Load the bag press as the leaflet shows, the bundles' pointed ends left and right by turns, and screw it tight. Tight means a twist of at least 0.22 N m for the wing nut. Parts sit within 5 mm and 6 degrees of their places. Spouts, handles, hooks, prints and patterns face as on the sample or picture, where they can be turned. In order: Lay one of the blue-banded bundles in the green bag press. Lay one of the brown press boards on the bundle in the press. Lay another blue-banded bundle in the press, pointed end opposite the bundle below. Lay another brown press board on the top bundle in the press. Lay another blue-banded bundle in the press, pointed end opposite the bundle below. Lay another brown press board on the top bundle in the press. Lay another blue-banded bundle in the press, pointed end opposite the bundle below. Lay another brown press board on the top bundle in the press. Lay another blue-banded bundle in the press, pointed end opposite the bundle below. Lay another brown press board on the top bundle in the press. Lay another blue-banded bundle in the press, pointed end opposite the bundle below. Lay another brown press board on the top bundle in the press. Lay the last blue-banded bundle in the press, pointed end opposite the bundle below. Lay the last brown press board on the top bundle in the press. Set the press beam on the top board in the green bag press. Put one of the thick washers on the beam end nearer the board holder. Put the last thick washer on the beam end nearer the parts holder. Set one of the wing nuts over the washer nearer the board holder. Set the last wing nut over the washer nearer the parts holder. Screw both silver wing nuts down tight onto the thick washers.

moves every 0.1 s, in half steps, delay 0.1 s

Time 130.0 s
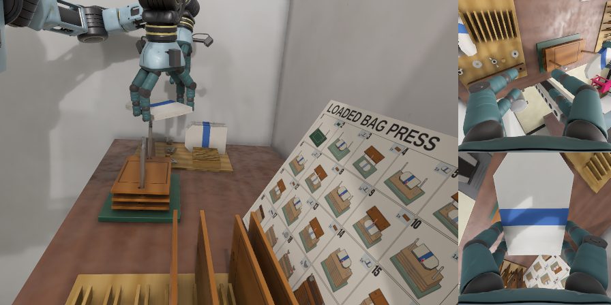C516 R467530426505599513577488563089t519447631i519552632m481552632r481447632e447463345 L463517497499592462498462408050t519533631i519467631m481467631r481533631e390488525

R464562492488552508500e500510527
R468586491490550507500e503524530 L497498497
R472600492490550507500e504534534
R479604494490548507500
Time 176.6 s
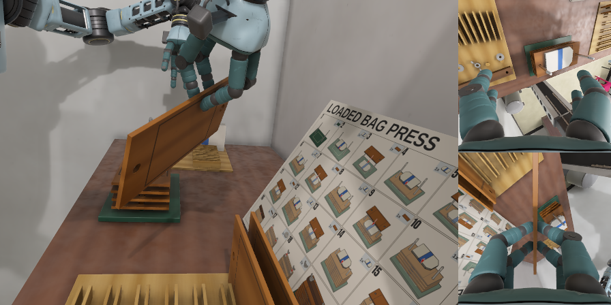C516 R494513365476587543416459535000t519494629i519508630m481508631r481493630e440475306 L466517477499593463498463407112t519571628i519428628m481429628r481571628e398490522

R489500558524538524500 L509496382
R489500560524538524500 L509498382
R489502558524536524500 L509498380
R489500558525536526500 L509496380
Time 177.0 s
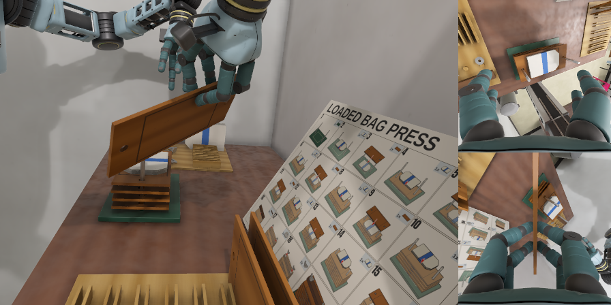C516 R493513376475577559432443545000t519494629i519508630m481508631r481493630e439478305 L467517458499593463498463407112t519571628i519428628m481429628r481571628e409492516

R489500558525538526500e495520491 L509496382499500498500e549508464
R489502558523538526500e493518490 L509496382e568502441
R487504559523538526500 L510496384e566498437
R487514560523538526500 L508496391
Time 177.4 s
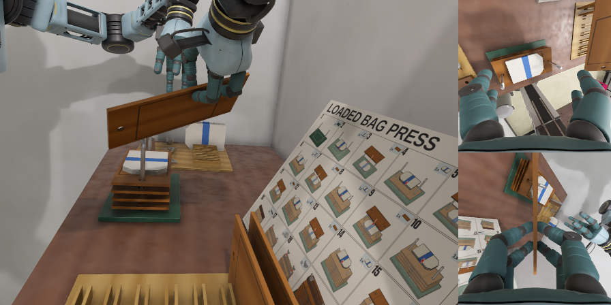C516 R492513386479565573451428549000t519494629i519508630m481508631r481493630e438481304 L469517439499593463498463407112t519571628i519428628m481429628r481571628e419493507

R487522560524538524500 L508496403
R487536560524538524500 L503498430
R485544559524538524500 L501502458
R486550557522538524500 L499514475
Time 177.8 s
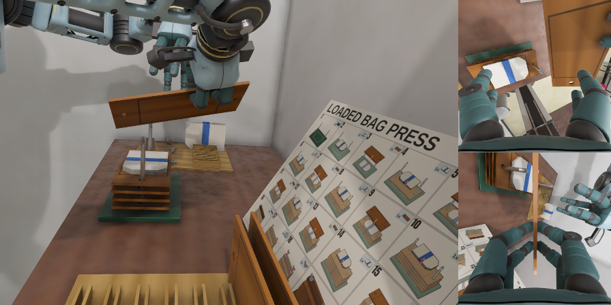C516 R490517396487552584472416547000t519494629i519508630m481508631r481493630e437487302 L471516424499593463498463407112t519571628i519428628m481429628r481571628e426492499

R486548550522536524500 L497530482
R490540541522534523500 L498548480
R492530528519530519500 L497560476
R495518516512520513500i500460465 L497558478
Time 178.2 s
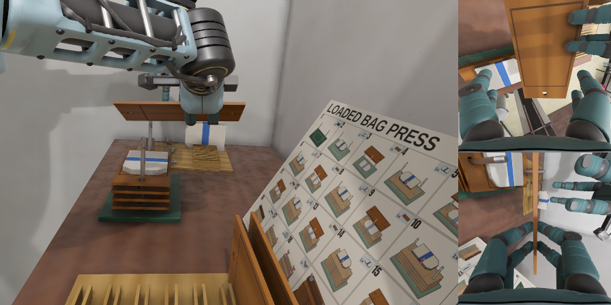C516 R489524404498540591493409540000t519494629i519508630m481508631r481493630e435494300 L471521420499593463498463407112t519571628i519428628m481429628r481571628e427495498

L496546480
R495502504503504503500 L496526489
R496498501
hold
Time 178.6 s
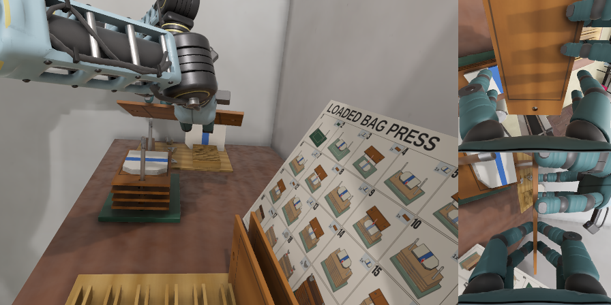C516 R489526405503537593500407537000t519494629i519508630m481508631r481493630e434495300 L471529417499593463498463407112t519571628i519428628m481429628r481571628e427498497

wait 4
L499500503
hold
hold
hold
Lt500496503i500505503m500505503r500493503
L496498501t500490504i500512504m500511504r500487503
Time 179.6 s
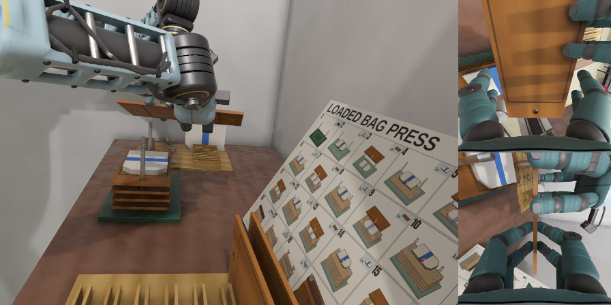C516 R489526405503536593500407536000t519494629i519508630m481508631r481493630e434495300 L471529417499593463498463407112t519571628i519428628m481429628r481571628e427498497

Rt500525483 Lt500490503i500512503m500511503
Lt500489501i500511501m500510501r500493501
Lt499500500i500503500m500503500r500500501
Lt500495502i500508503m500508503r500490503
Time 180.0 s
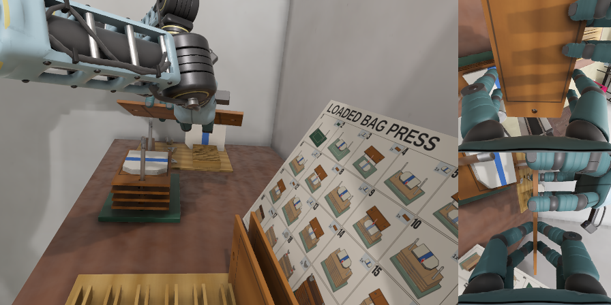C516 R489526405503536593500407536000t519494629i519508630m481508631r481493630e434495300 L471529417499593463498463407109t519563630i519438630m481437630r481563630e427498497

Lt500489504i500516505m500517505r500480504
Lt500483504i500523505m500523505r500473504
R497500499t500514493i500476486m500475485r500524486
Rt500501500i500501500m500500499r500500501 Li500523504m500523504
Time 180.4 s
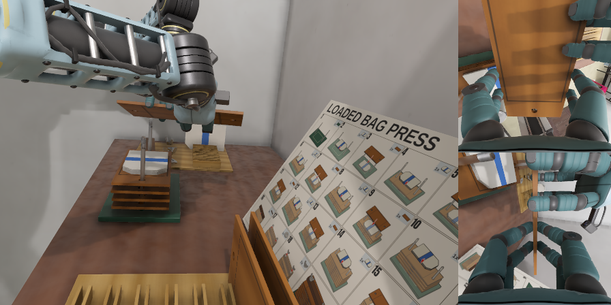C516 R489526405503536593500407536000t519493630i519508630m481508631r481493631e434495300 L471529417499593463498463407107t519562631i519439631m481438631r481561631e427498497

R497500499t500498500i500502500m500502500r500498500
Rt500496500i500504500m500504500r500496500
Rt500489500i500510500m500510500r500488499
Rt500475500i500524499m500524499r500474499
R497498497t500478501i500521500m500521500r500477500
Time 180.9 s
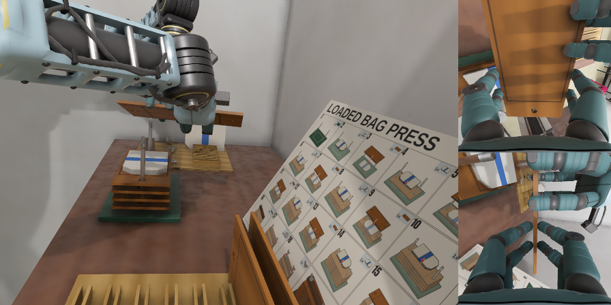C516 R489526405503536593500407536013t519486630i519515631m481515631r481486631e434495300 L471529417499593463498463407107t519561631i519439631m481438631r481561631e426498497

R496494489t500486501i500514500m500515500r500485500
R495488470m500506500
R494480447497500499500t500499500 L495498504500502500500
R490476428489498499500 L492498509501510497500
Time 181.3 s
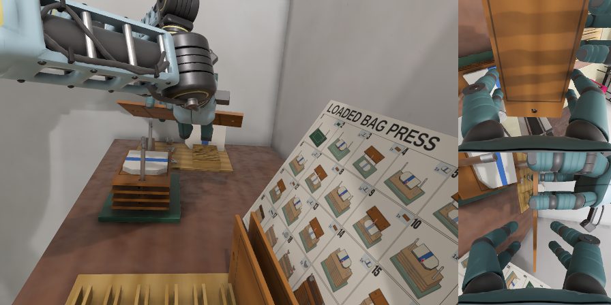C516 R489525402503536593500407536049t519467631i519532631m481533631r481467631e432495297 L471529418499593463498463407107t519561631i519439631m481438631r481561631e426498497

R486476416476494497500 L488498516505524496500
R480478410463490497500 L484498524508536493500
R475482401455488497500 L482498529510544491500
R471484394451488496500 L480498531512546490500
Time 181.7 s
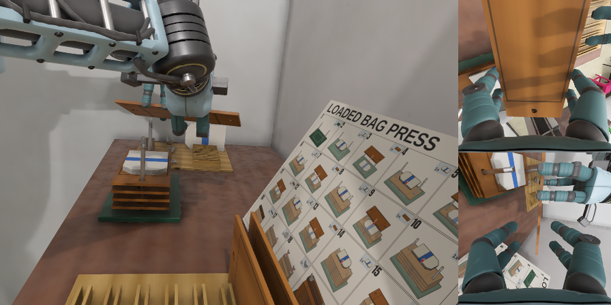C516 R487522389501548588497412548049t519467631i519532631m481533631r481467631e427488291 L469529420497594465485465407107t519561631i519439631m481438631r481561631e426497498

R469484388449488497500 L478498532512548490500
R469484386449488497500e471456475 L478498532512550490500e497494505
R469484386449486497500 L479498534512550490500e495492510
R469484388447486498500 L479498534512550490500
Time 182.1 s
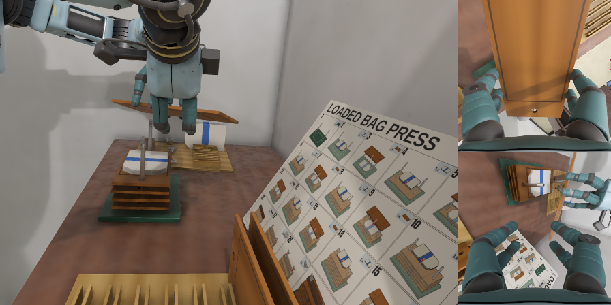C516 R482520371497570571492429570049t519467631i519532631m481533631r481467631e421481285 L466529425494596473458473413107t519561631i519439631m481438631r481561631e425496500

R469484388447486498500 L480498536512548490500
R470486398449488497500 L477498534512548490500
R475488413453490498500 L477500534512548490500
R481490439464492499500 L477500534512548490500
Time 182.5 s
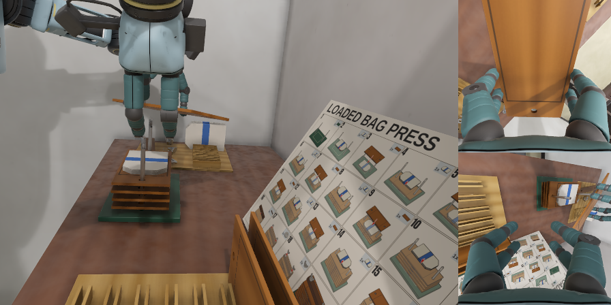C516 R477518353494587549486450586049t519467631i519533631m481533631r481467631e417478283 L463529431493598481435481427107t519561631i519439631m481438631r481561631e424495502

R489494464477494499500 L479502534512550490500
R493496485487496500500 L479508534512550490500
L479516534512550490500
L478524532512548490500
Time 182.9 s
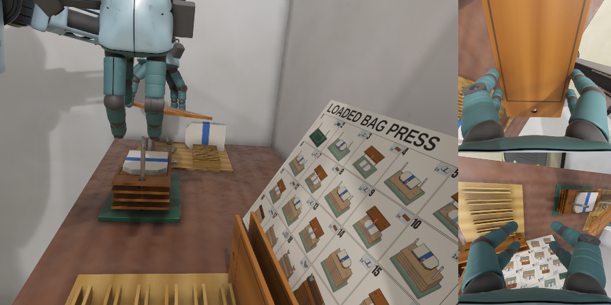C516 R476518346493592538483462591049t519467631i519533631m481533631r481467631e417477283 L460530436495599489416489447107t519561631i519439631m481438631r481561631e421494505

L480528529513548490500
L482530522512546490500
L488530514512544490500
L492528509508536493500
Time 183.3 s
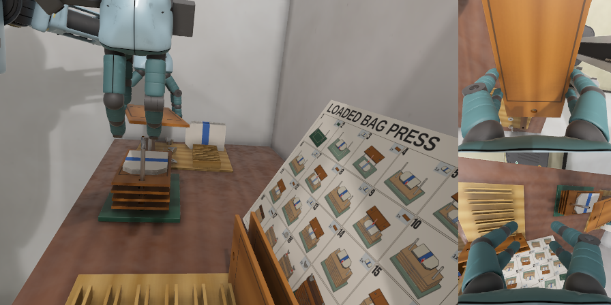C516 R476517346493593537483462591049t519467631i519533631m481533631r481467631e417477283 L457534441498600497404498471107t519561631i519439631m481438631r481561631e419495507

L495522504
hold
L498506501
L498502501500502500500
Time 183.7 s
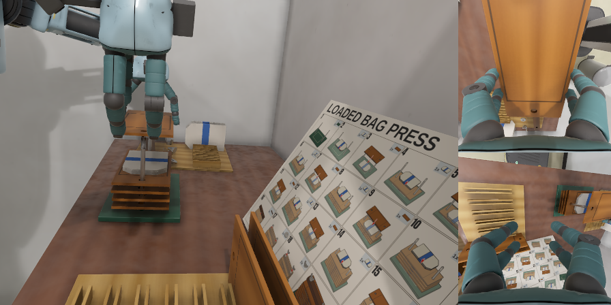C516 R476517346493593537483462591049t519467631i519533631m481533631r481467631e417477283 L457538442500600500401500483107t519561631i519439631m481438631r481561631e419495507

hold
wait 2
L496498501
L496500501499498498500
L497504503
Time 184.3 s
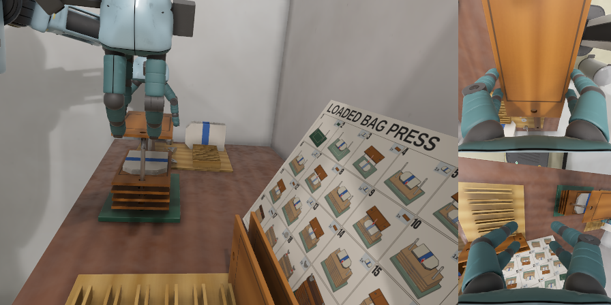C516 R476517346493593537483462591049t519467631i519533631m481533631r481467631e417477283 L457538442500600500401500484107t519561631i519439631m481438631r481561631e419495507

L497510503
L496518501
L496528501
L498550501
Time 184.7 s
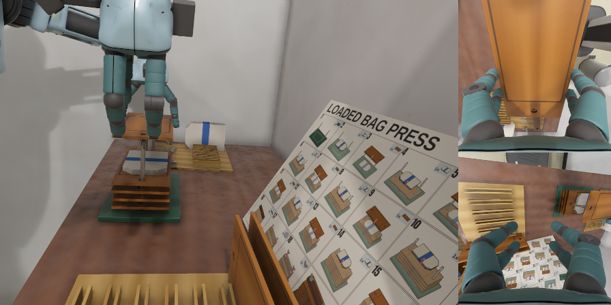C516 R476517346493593537483462591049t519467631i519533631m481533631r481467631e417477283 L457540442501600500401501483107t519561631i519439631m481438631r481561631e418496507

L498568501
L498582501
L496584501
L496568501
